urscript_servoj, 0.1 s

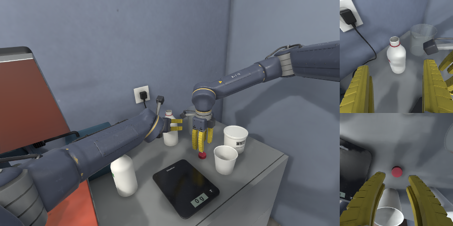R joints 72 65 -93 113 -131 89 -156, 483 -388 70, 0 0 -100, 0 -100 0, 53. L joints 73 0 -96 81 -156 34 -141, 630 -312 170, 41 -77 -49, -88 -47 0, 110. Camera 198 149 532, 59 -68 -44, -78 -62 -7
servoj([1.2565, 1.1271, -1.6305, 1.9729, -2.2948, 1.5573, -2.7186]) # right
rq_move(133) # right
servoj([1.2771, -0.0060, -1.6703, 1.4182, -2.7155, 0.6009, -2.4589]) # left
rq_move(0) # left

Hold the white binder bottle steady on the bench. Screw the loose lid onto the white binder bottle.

servoj([1.2562, 1.1278, -1.6301, 1.9733, -2.2939, 1.5564, -2.7186]) # right
rq_move(134) # right
servoj([1.1666, -0.0630, -1.6183, 1.2389, -2.7599, 0.3722, -2.4588]) # left
